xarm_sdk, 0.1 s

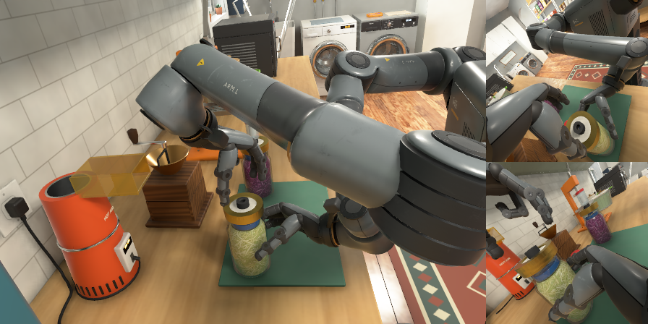R 524 202 82, 84 43 -34, 46 -89 0, 84, tips 17 -3 125, 28 97 126, 6 96 125, -17 95 121. L 539 202 206, 1 1 -100, 41 91 1, 81, tips 20 3 124, 28 -94 125, 6 -95 125, -13 -42 60. Camera 348 691 542, 31 -82 -48, -95 -28 -12
right.set_servo_cartesian([523.9, 202.4, 81.6, 179.6, -70.0, 27.6])
right.set_gripper_position(741)
right.move_thumb(16.8, -3.5, 124.6)
right.move_index(28.2, 97.3, 126.2)
right.move_middle(5.6, 96.2, 125.2)
right.move_ring(-16.9, 94.9, 121.1)
left.set_servo_cartesian([539.3, 201.8, 206.1, 179.5, 0.1, 156.0])
left.set_gripper_position(713)
left.move_thumb(20.1, 2.8, 123.6)
left.move_index(27.9, -93.9, 124.9)
left.move_middle(5.6, -94.6, 124.6)
left.move_ring(-13.4, -41.6, 59.6)

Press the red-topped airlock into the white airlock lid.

right.set_servo_cartesian([496.9, 188.2, 90.1, 179.7, -70.0, 27.4])
right.set_gripper_position(761)
right.move_thumb(16.8, -4.5, 124.6)
right.move_index(28.2, 99.3, 126.2)
right.move_middle(5.6, 100.2, 125.2)
right.move_ring(-16.9, 98.9, 121.1)
left.set_servo_cartesian([550.3, 167.5, 219.5, 179.1, -0.1, 155.0])
left.set_gripper_position(717)
left.move_thumb(17.3, 2.2, 123.6)
left.move_index(28.4, -94.9, 124.8)
left.move_middle(5.6, -95.9, 124.6)
left.move_ring(-13.5, -40.5, 64.3)
